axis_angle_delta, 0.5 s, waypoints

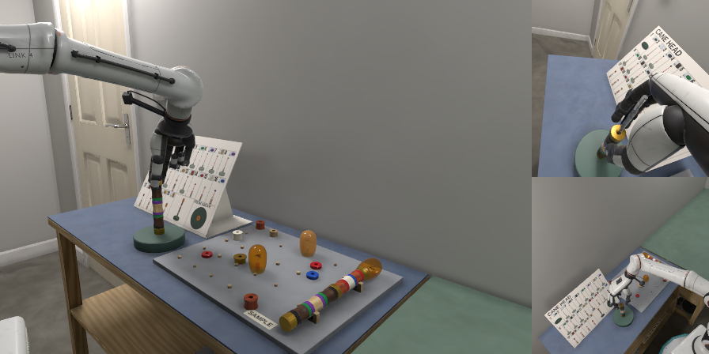R 519 281 183, -24 9 -97, 39 92 -1, 39, tips 21 36 176, 34 97 178, 9 97 178, -14 57 94, -30 56 84. Base. Camera 220 -689 429, 54 80 -24, 83 -56 0

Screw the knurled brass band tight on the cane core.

position: 0.3 0.2 0.0; rotation: 0.01 0.03 1.00 42.1; thumb: 0.0 0.1 0.0; index: 0.0 0.0 -0.1; middle: 0.0 0.1 0.0; little: -0.1 0.0 0.0
base: 0.0 0.0 0.0
